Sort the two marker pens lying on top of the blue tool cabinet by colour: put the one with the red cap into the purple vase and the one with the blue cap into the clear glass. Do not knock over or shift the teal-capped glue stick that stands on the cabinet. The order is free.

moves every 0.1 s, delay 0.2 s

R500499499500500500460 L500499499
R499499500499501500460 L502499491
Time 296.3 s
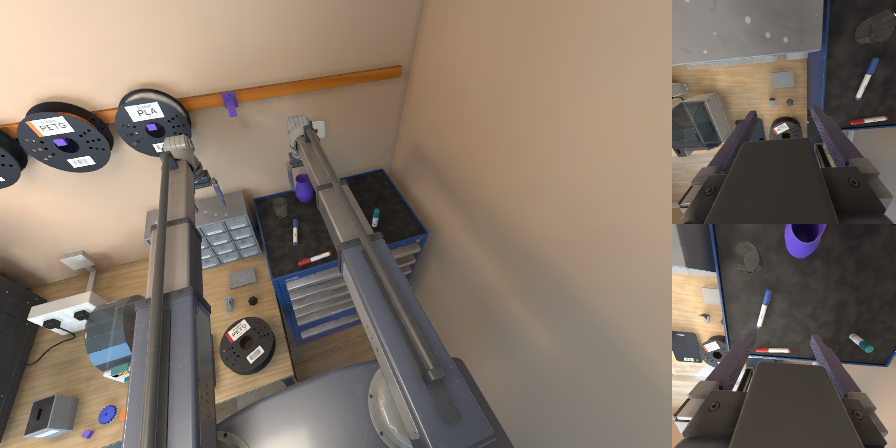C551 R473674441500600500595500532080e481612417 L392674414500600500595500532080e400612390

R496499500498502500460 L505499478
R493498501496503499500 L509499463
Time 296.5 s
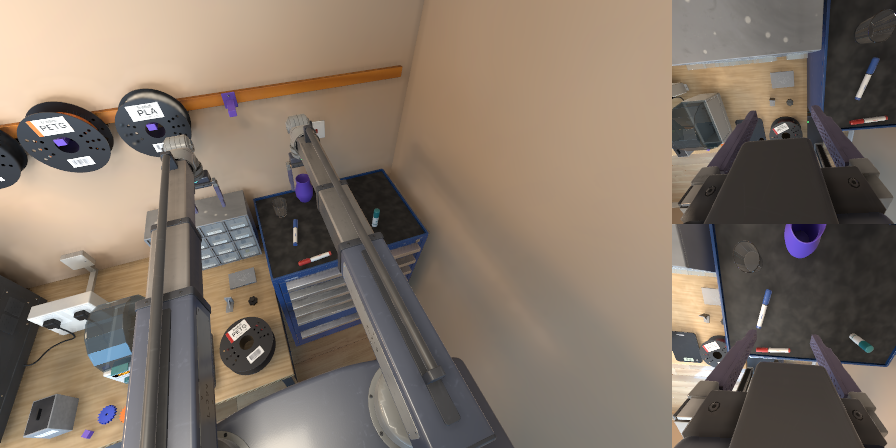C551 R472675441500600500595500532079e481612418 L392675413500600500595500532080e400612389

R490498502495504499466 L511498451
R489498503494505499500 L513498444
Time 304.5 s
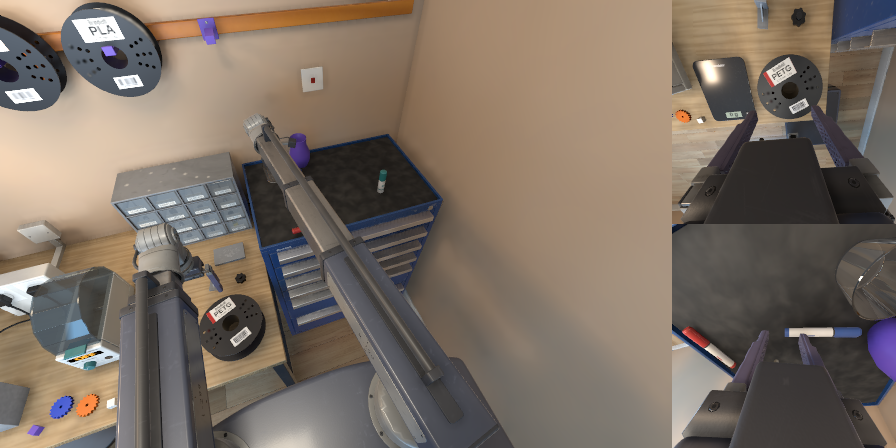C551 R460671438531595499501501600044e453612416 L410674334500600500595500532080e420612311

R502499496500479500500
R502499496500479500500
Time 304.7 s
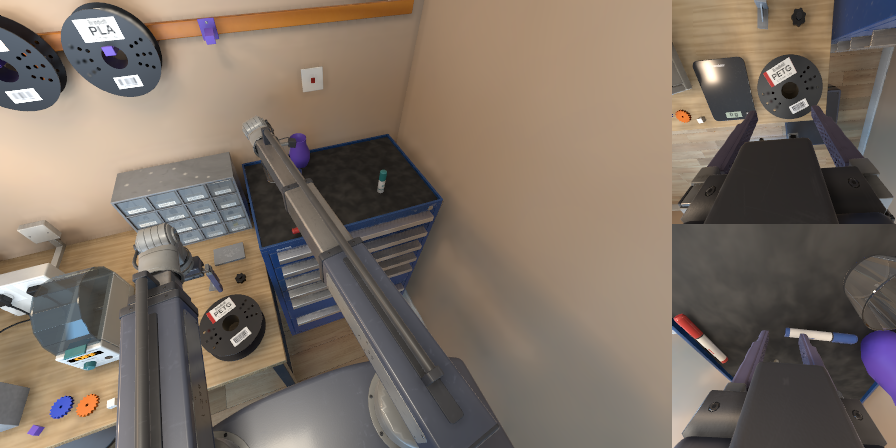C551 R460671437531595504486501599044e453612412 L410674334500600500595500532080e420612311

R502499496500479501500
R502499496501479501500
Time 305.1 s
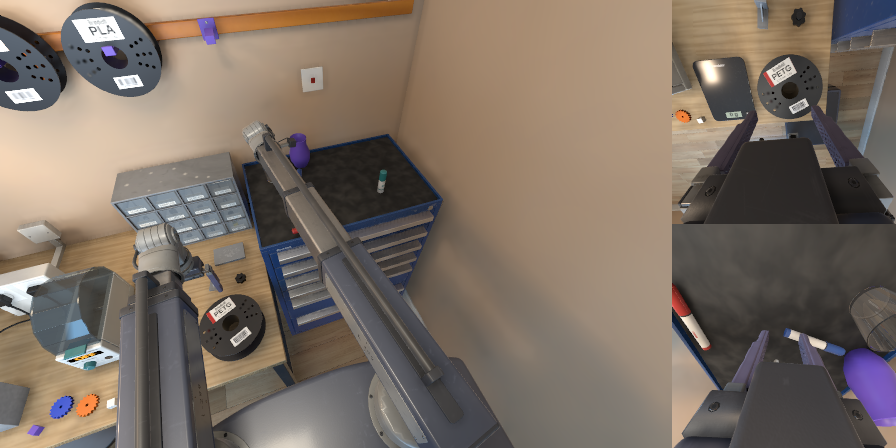C551 R461671436528595512458501591044e456612406 L410674334500600500595500532080e420612311

R501499495500478500500
R501499496500478500500
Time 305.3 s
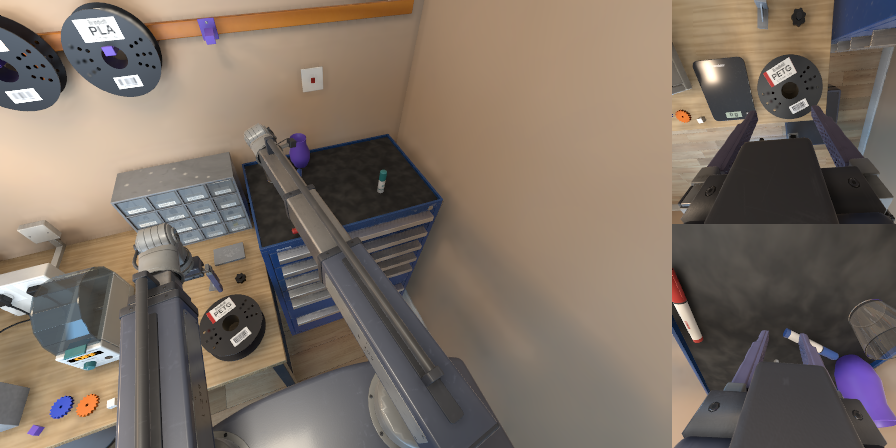C551 R461671435526595517446500584044e457612402 L410674334500600500595500532080e420612311

R501499495500479500500
R502499495500479500500
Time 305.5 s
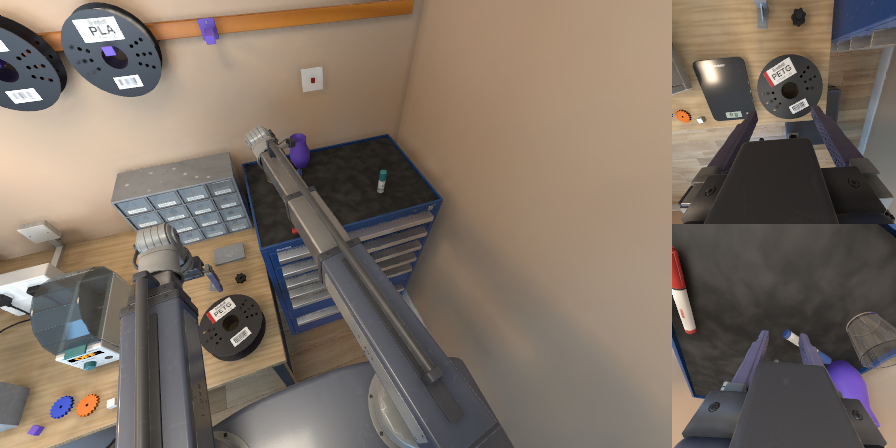C551 R461671434523595520434500575044e459612399 L410674334500600500595500532080e420612311

R502499496500479501500
R502499496500479501500
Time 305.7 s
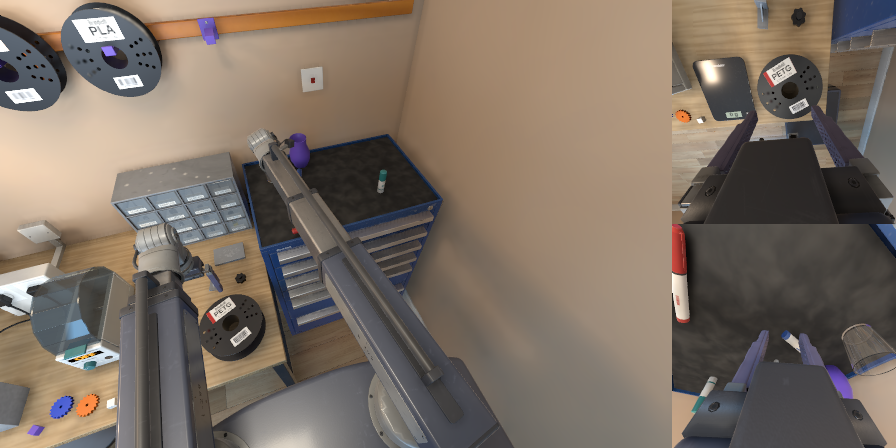C551 R461671433520595523424500565044e462612396 L410674334500600500595500532080e420612311

R501499495500479500500
R501499495500479500500
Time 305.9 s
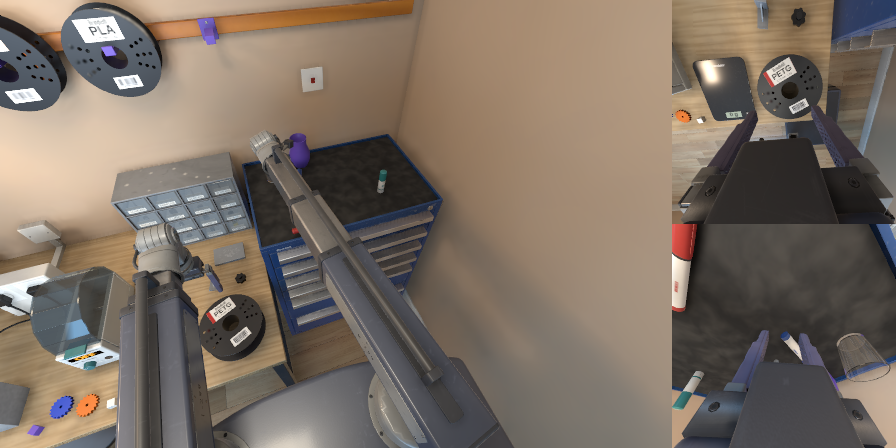C551 R462671433516595526415500553044e464612394 L410674334500600500595500532080e420612311

R501499495500479500500
R502499495500478500500
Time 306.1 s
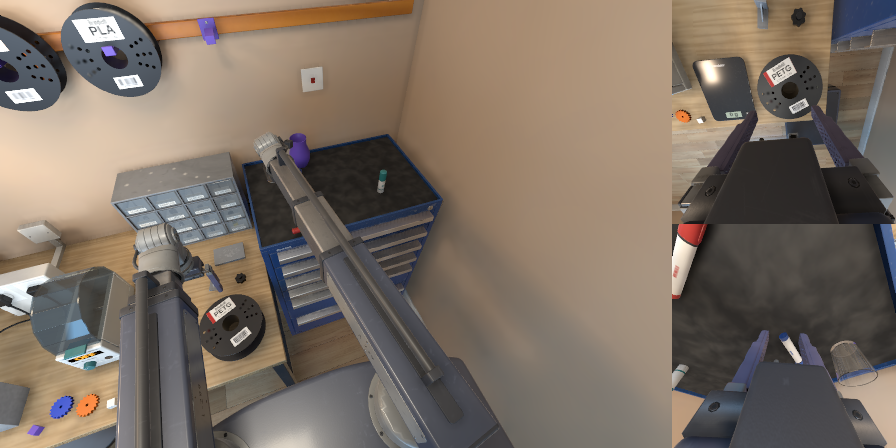C551 R462671432513595528408500540044e467612392 L410674334500600500595500532080e420612311

R501499495500478500500
R501499496500479500500
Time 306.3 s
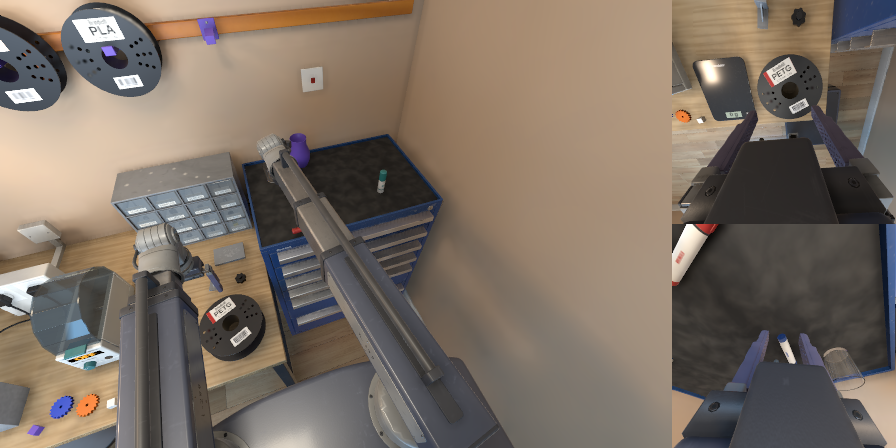C551 R462671431508595529403500526044e469612390 L410674334500600500595500532080e420612311

R501499496500482501500
R502499497500486501500
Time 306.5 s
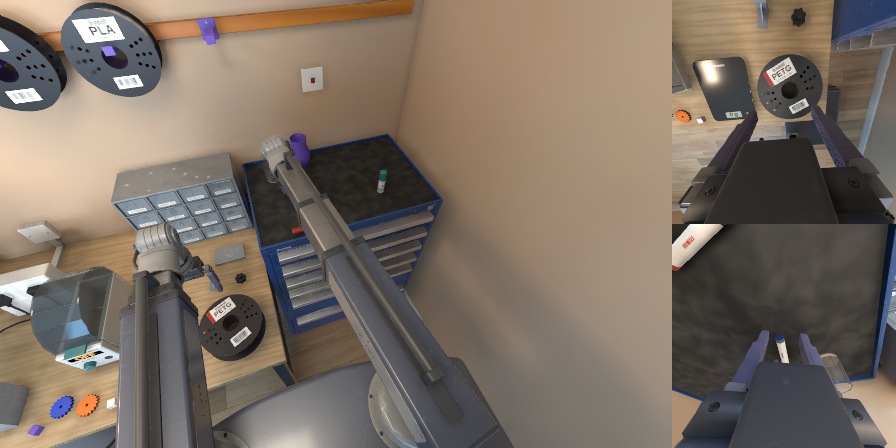C551 R462671430504595530401500511044e472612388 L410674334500600500595500532080e420612311

R501499498500492500500
hold
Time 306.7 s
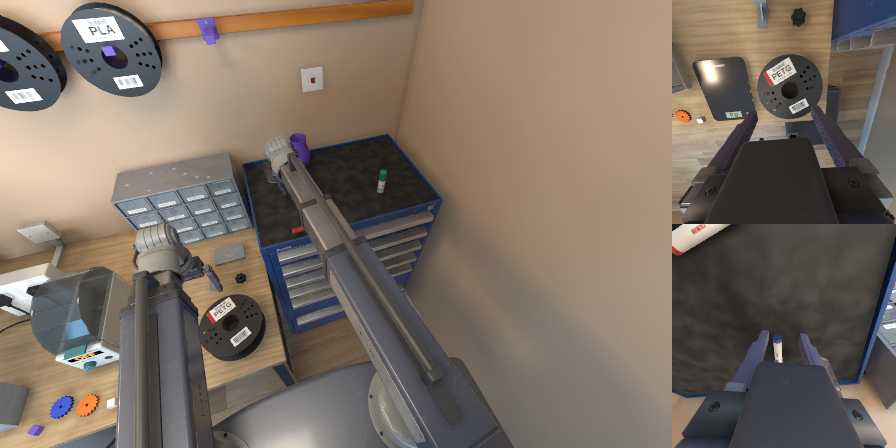C551 R463671429500595531400500499044e474612387 L410674334500600500595500532080e420612311

hold
hold
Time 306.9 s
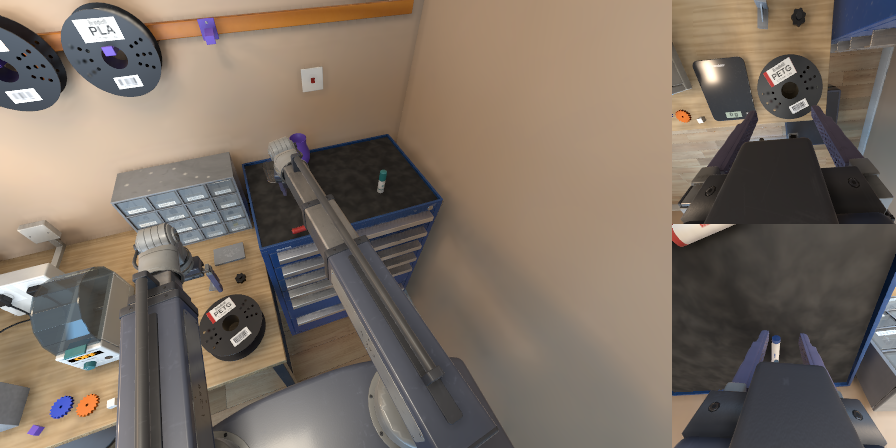C551 R463671429498595531400500495044e474612387 L410674334500600500595500532080e420612311

R503499511
R505499523
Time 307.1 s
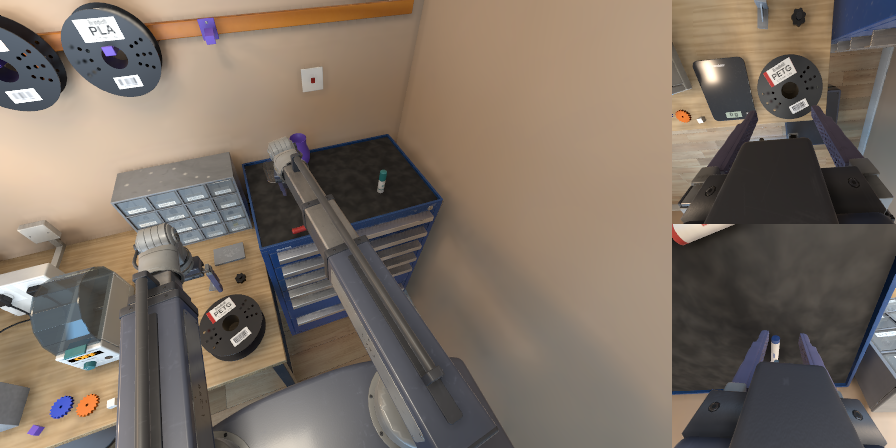C551 R463671429499595531400500495044e474612387 L410674334500600500595500532080e420612311

R507499532500501500500
R507499530
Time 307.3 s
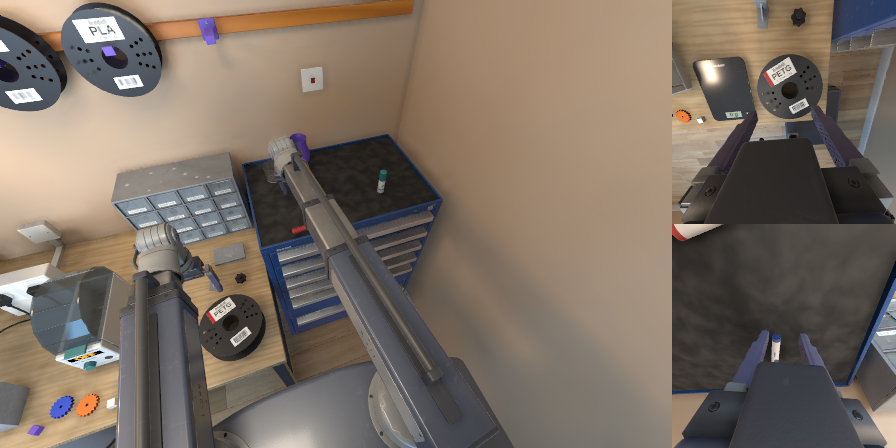C551 R464671433499595531400500495044e475612391 L410674334500600500595500532080e420612311

R504499519500501500500
R502499507
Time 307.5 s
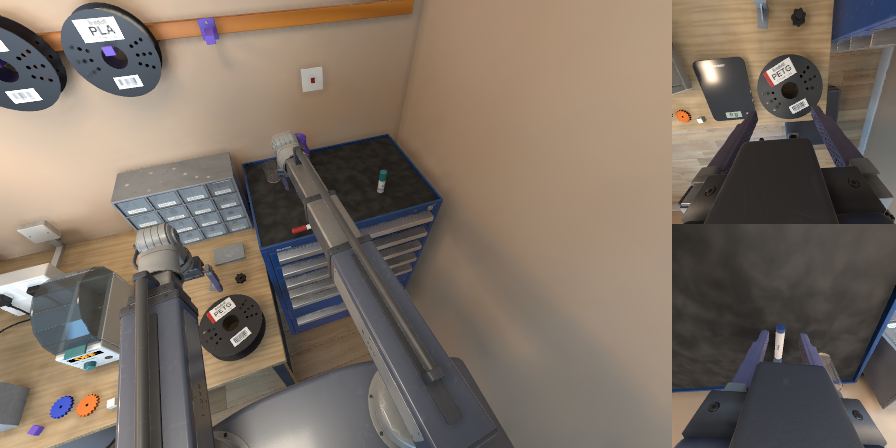C551 R465671439499595530400500495044e476612397 L410674334500600500595500532080e420612311

hold
hold
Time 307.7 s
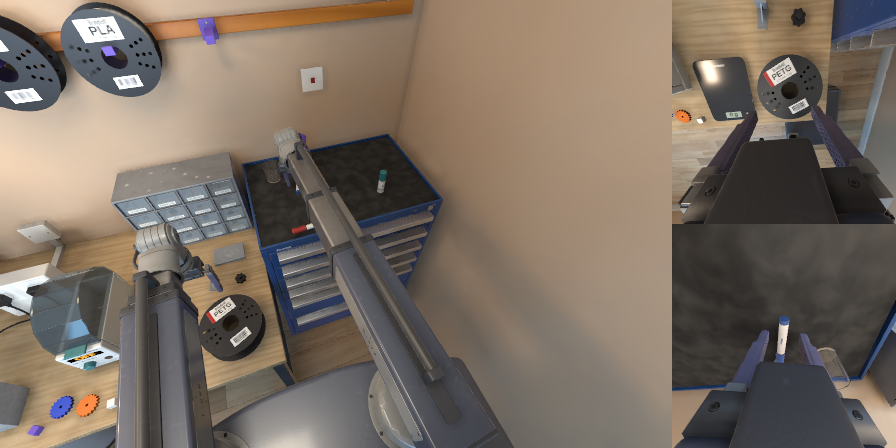C551 R465671441499595530400500496044e476612399 L410674334500600500595500532080e420612311

hold
R500501500 L500502500
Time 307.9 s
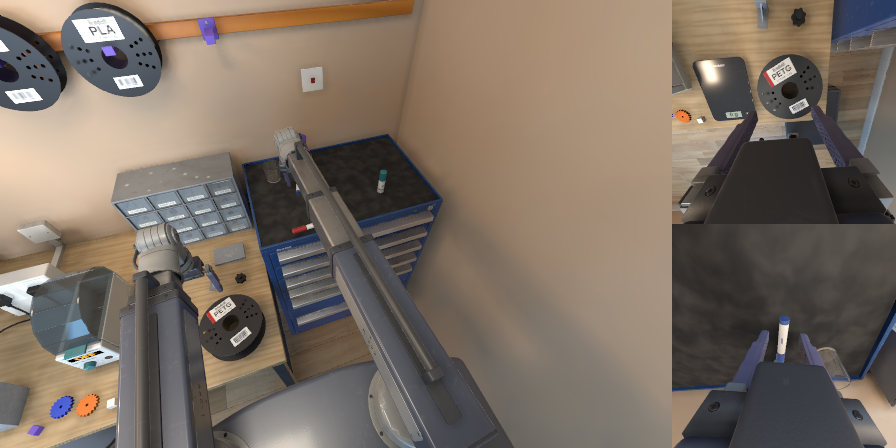C551 R465671441499595530400500496044e476612399 L410674334500600500595500532080e420612311

R500508500e500509499 L500508500e500509500
R500516500e500517499 L500517500e500517500
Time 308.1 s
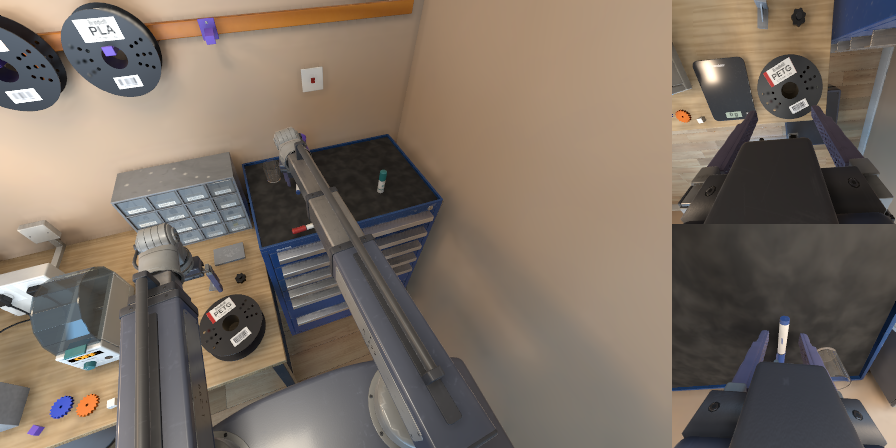C551 R465671441499595530400500496044e476612399 L410674334500600500595500532080e420612311

R500522500e501522500 L500523500e500522500
R500522500e501524499 L500523500e500524499
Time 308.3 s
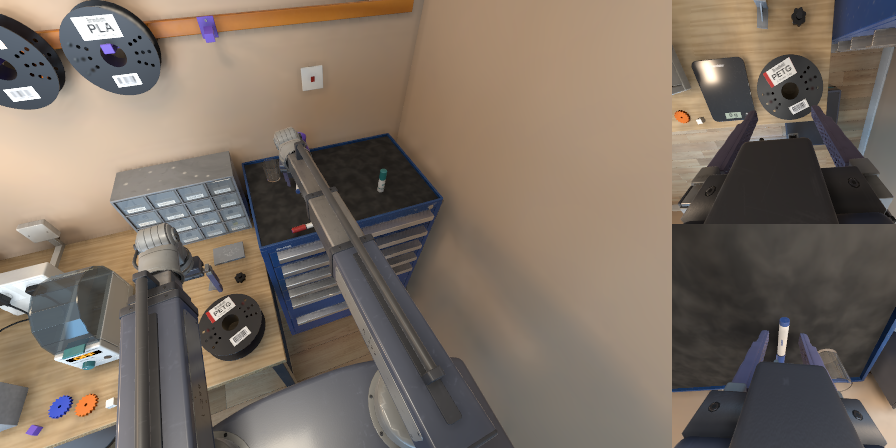C551 R465671441499595530400500496044e476612399 L410674334500600500595500532080e420612311

R500516499e501518499 L500517499e500518499
R501507499
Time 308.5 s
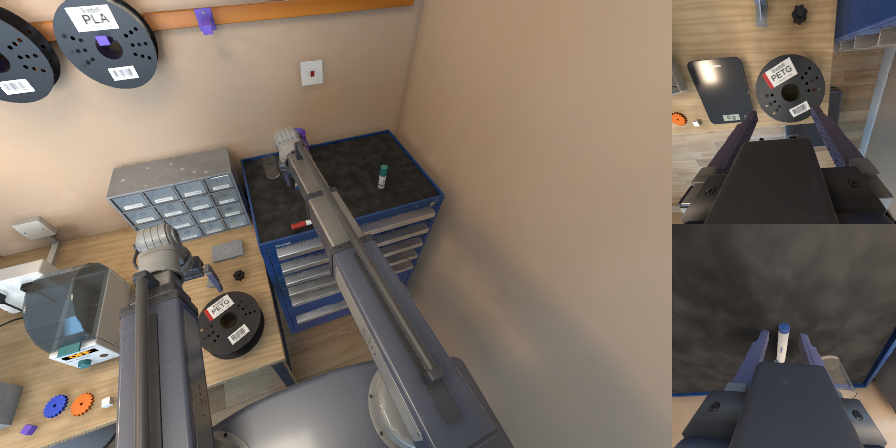C551 R465671441499595531400500496044e476612399 L410674334500600500595500532080e420612311

hold
hold
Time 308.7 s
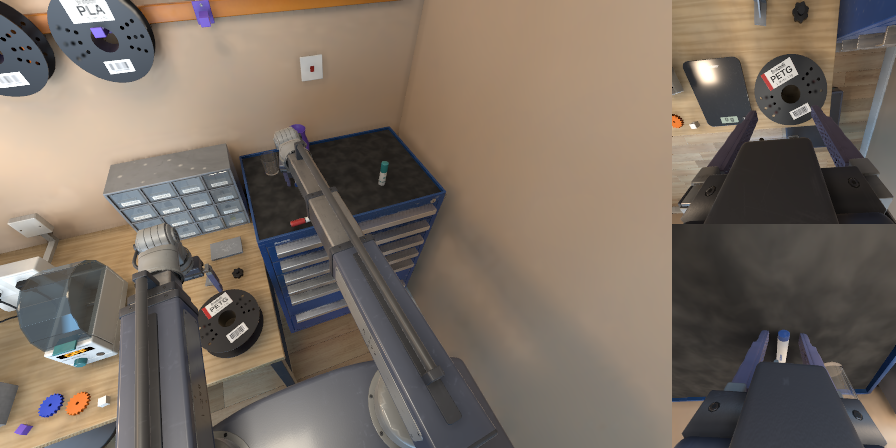C551 R465671441499595531400500496044e476612399 L410674334500600500595500532080e420612311

R500499500
hold
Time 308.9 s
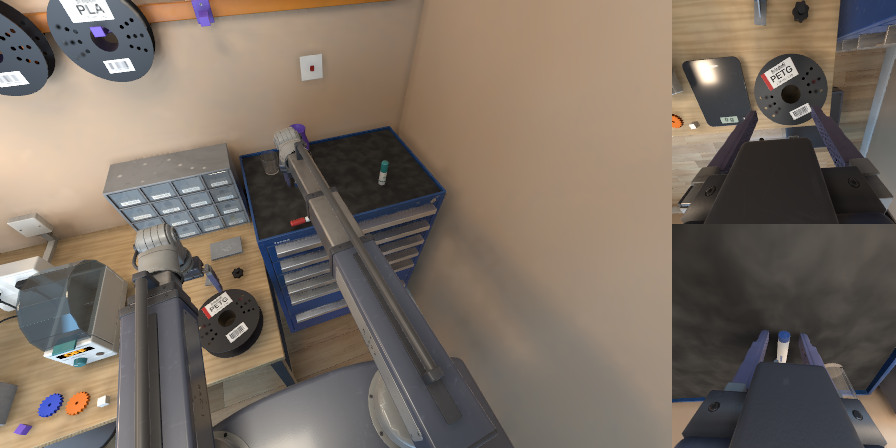C551 R465671441499595530400500496044e476612399 L410674334500600500595500532080e420612311

R500499500500500500460
R500499499501500500460
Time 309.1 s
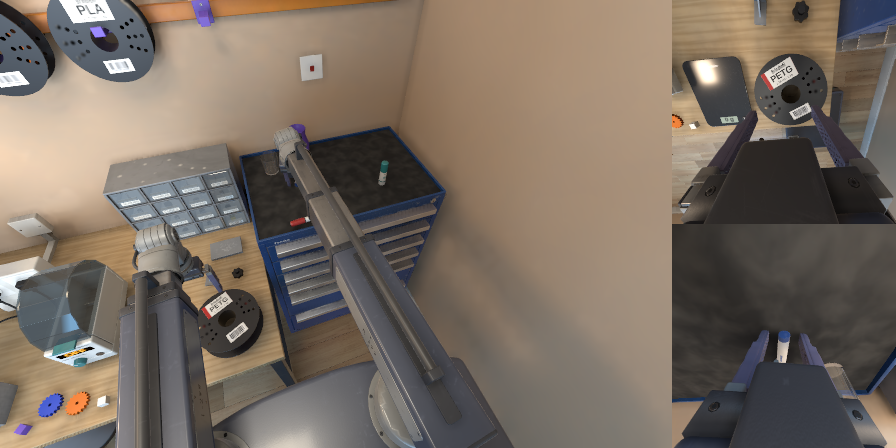C551 R465671441499595530400500496044e476612399 L410674334500600500595500532080e420612311

R500499499501500500460
hold
hold
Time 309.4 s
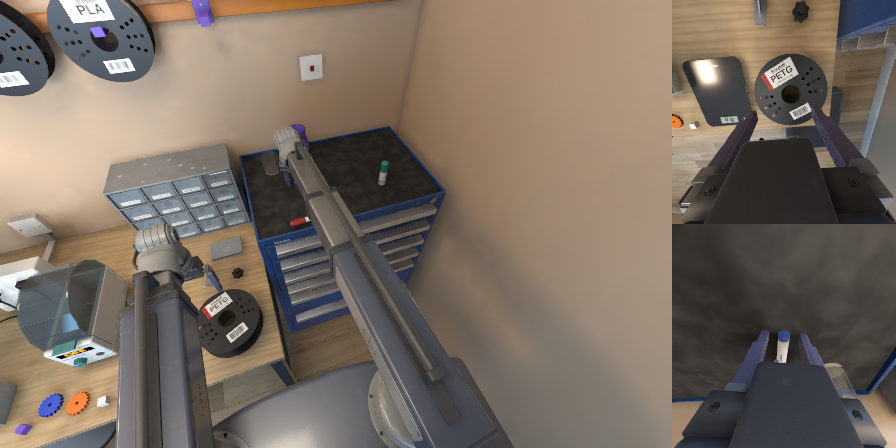C551 R465671441499595531400500496044e476612399 L410674334500600500595500532080e420612311

R500499500500500500465
hold
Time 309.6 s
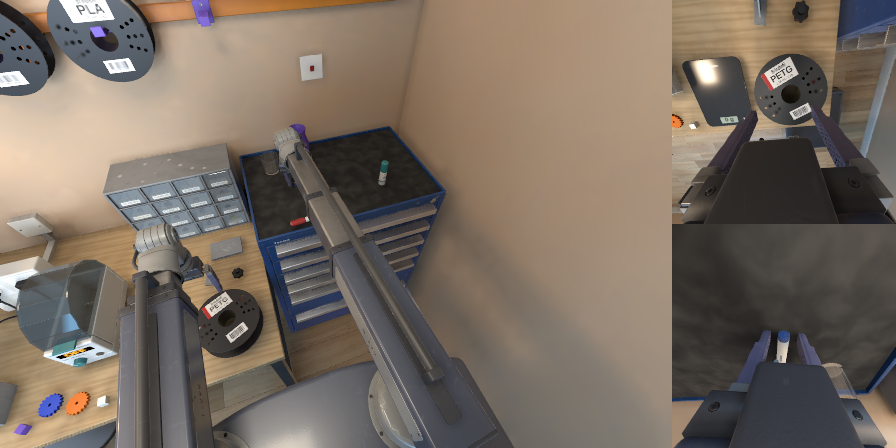C551 R465671441499595531400500496030e476612399 L410674334500600500595500532080e420612311

hold
hold
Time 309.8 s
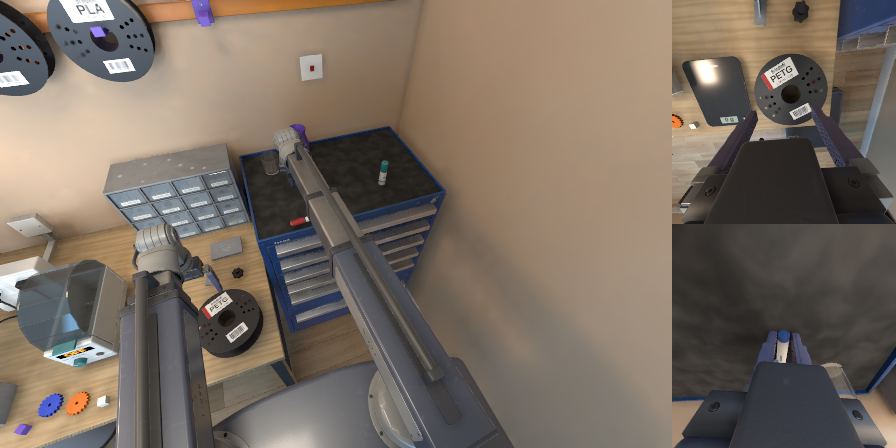C551 R465671441499595531400500496016e476612399 L410674334500600500595500532080e420612311

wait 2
R501495500e501496501 L500495500e500496500
R501488500e501488501 L500488500e500488500
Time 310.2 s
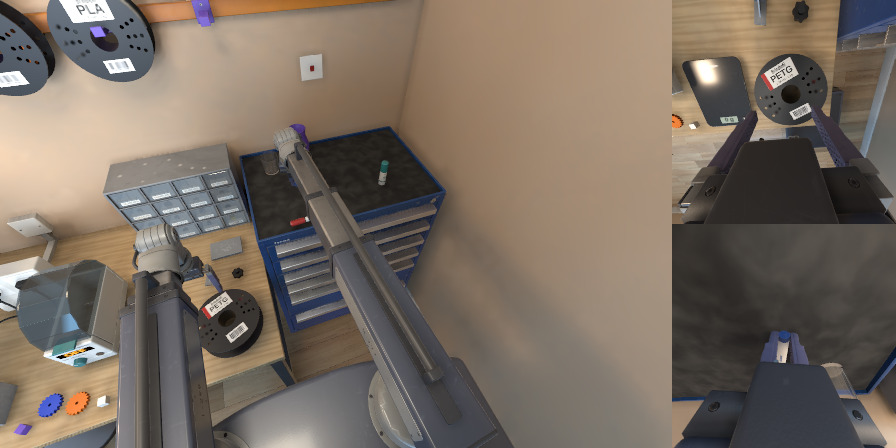C551 R465671441499595531400500496016e476612399 L410674334500600500595500532080e420612311

R500479500e501481500 L501479500e500481500
R500472499e501476498 L501472500e500476500
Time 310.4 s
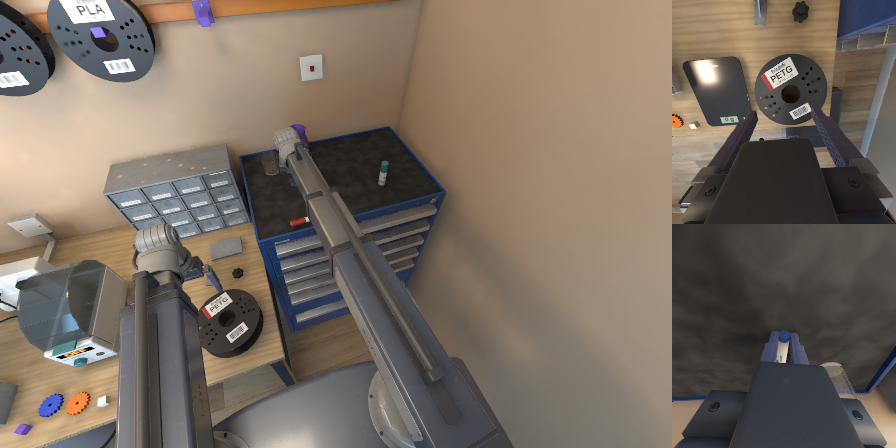C551 R465671441499595531400500496016e476612399 L410674334500600500595500532080e420612311

R500467499e501475496 L500467499e500475500
R500467499e501475496 L500467499e500475500
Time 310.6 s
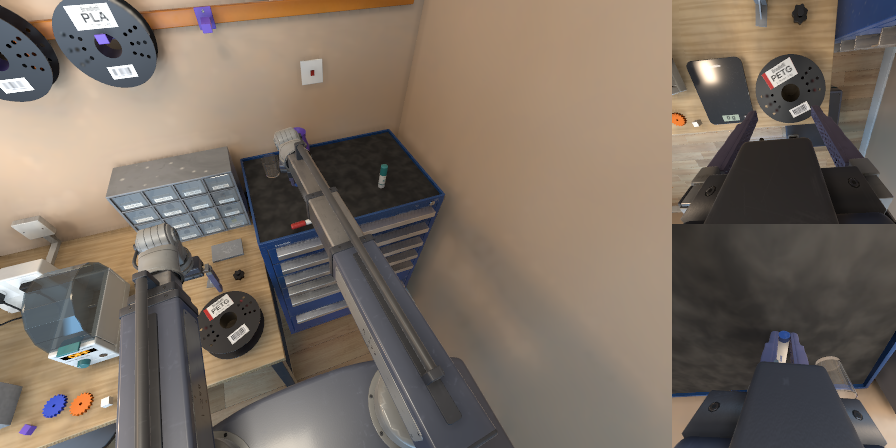C551 R465671441499595531400500496016e476612399 L410674334500600500595500532080e420612311

R500468500e501475498 L500467499e500475500
R500469500e501476500 L500468500e500476500
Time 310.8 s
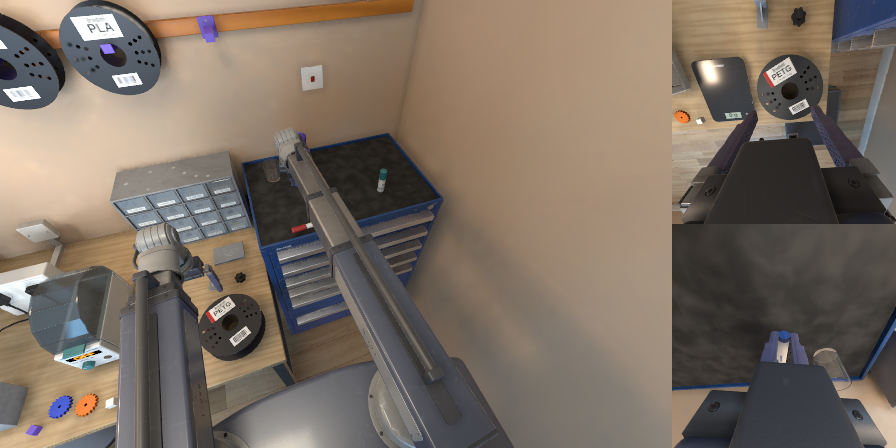C551 R465671441499595533400500496016e476612398 L410674334500600500595500532080e420612311

R500470500e501476501 L500469500e500476500
R500470500e501476501 L500469500e500476500
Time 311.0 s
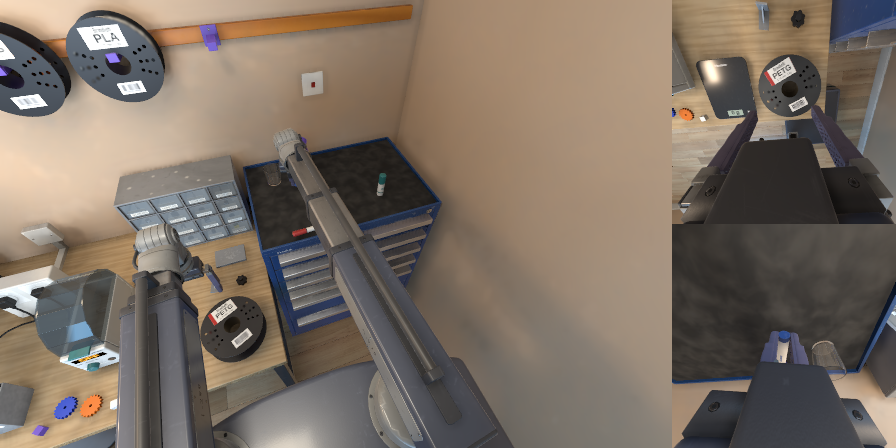C551 R465671441499595533400500496016e476612398 L410674334500600500595500532080e420612311

R500470500e501476501 L501469500e500476500
R501473500e501476502 L501471500e500476500
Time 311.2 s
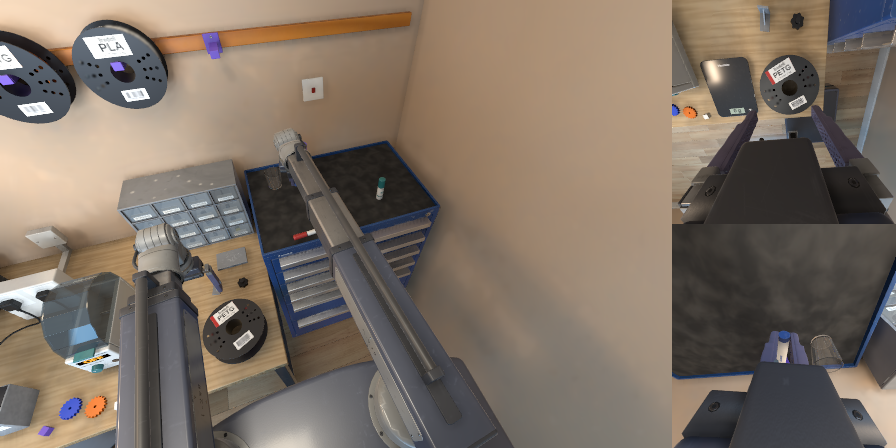C551 R465671441499595532400500496016e476612398 L410674334500600500595500532080e420612311

R501479499e501479503 L500478500e500479500
R500488499e500488503 L500487499e500488499
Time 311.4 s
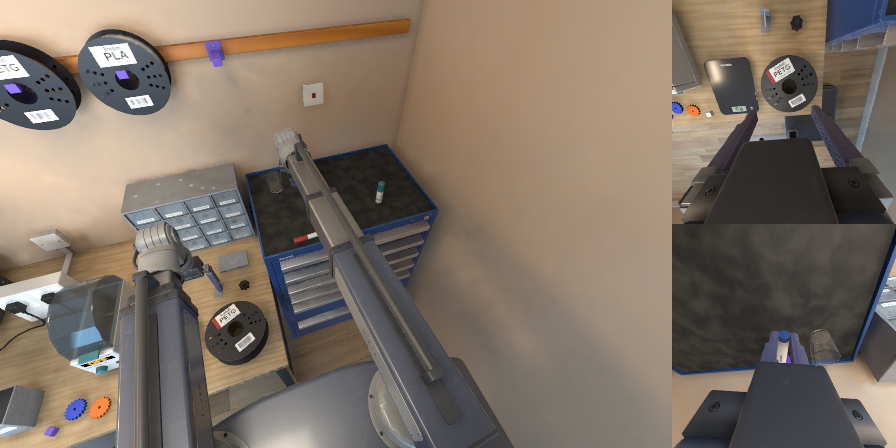C551 R465671441499595532400500496016e476612398 L410674334500600500595500532080e420612311

hold
R500500500
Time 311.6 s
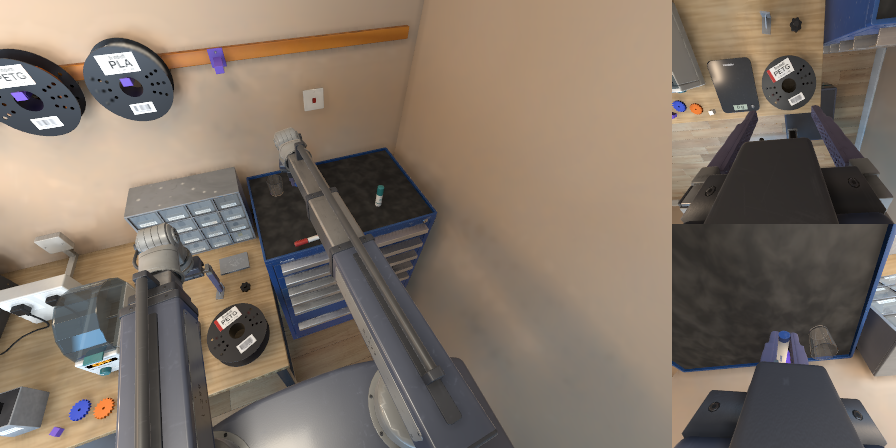C551 R465671441499595531400500496016e476612399 L410674334500600500595500532080e420612311

L500500500
hold
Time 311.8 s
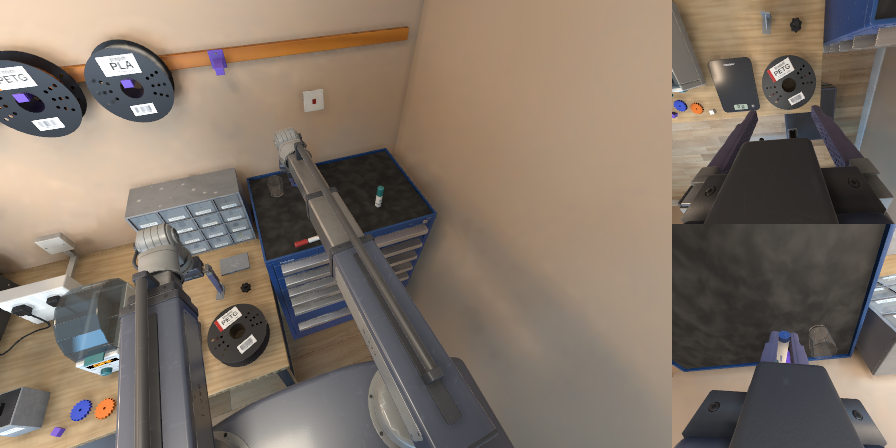C551 R465671441499595531400500496016e476612399 L410674334500600500595500532080e420612311

hold
R495500499498504503500
R489502498495508505500
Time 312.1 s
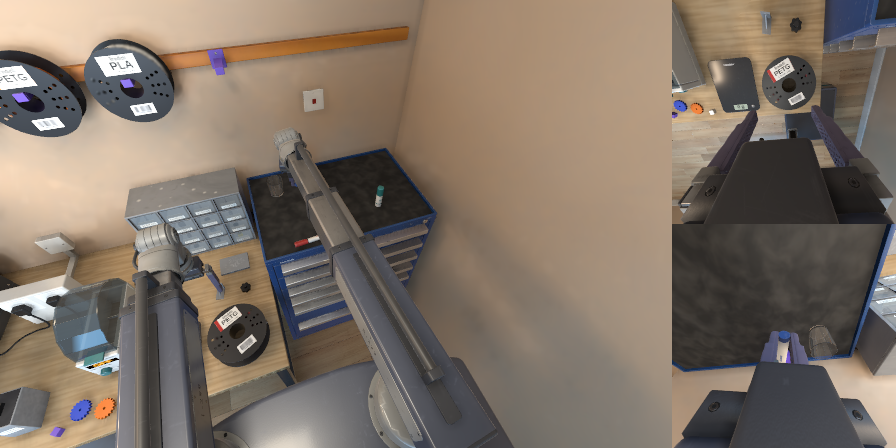C551 R465671441499595531400500496016e476612399 L410674334500600500595500532080e420612311

R483503498493512508500
R479503498492514510500
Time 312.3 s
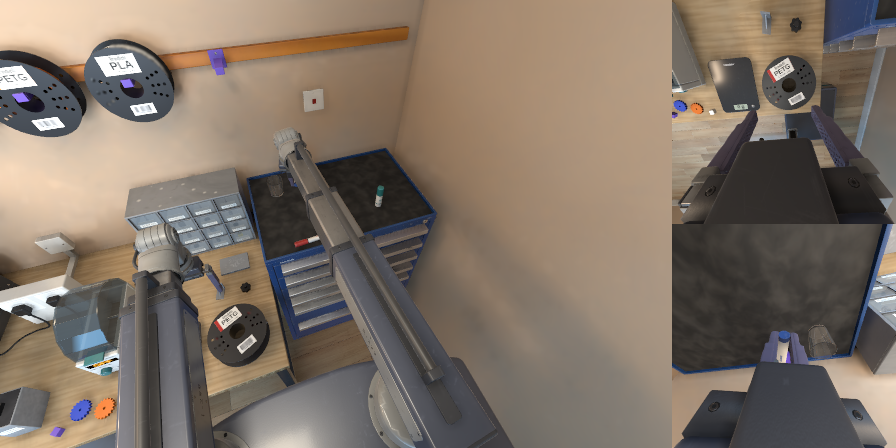C551 R464672441497596528400497501016e475612400 L410674334500600500595500532080e420612311

R480502498491515511500
R481501500491516511500
